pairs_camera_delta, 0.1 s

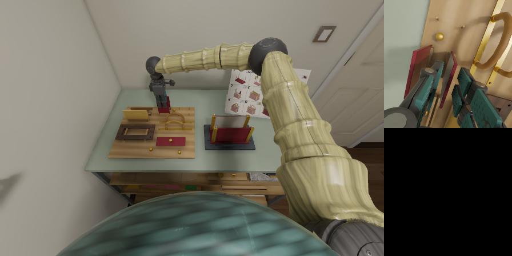R -173 -146 920, 0 63 78, 0 78 -63, 26. Base. Head -10 51. Camera 731, 0 -63 -78

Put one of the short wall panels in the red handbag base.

position x=+0 y=+0 z=+0 rotation rx=+0.0 ry=-0.4 rz=+0.3 grip=-26 | base forward=+0 left=+0 turn_left=+0.0
